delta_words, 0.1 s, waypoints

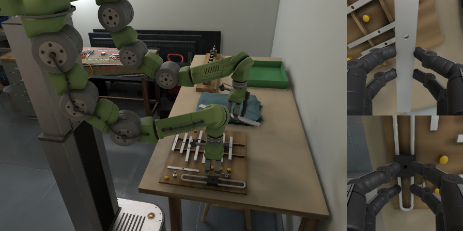R 120 753 760, 0 100 0, 22 0 98, 11, tips 18 -14 147, 18 13 147, -18 14 146, -18 -14 146. L 249 666 1003, 0 100 0, 62 0 79, 20, tips 18 18 146, 18 -18 146, -18 -18 146, -18 18 146. Base. Camera 827, -2 54 84, 100 4 0

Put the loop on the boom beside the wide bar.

R down 4 tipaway 0 open 28t500483500i500517500m500517500r500483500 L left 1 up 1 tipaway 0 close 14t500479490i500531485m500530485r500470485 B500500500
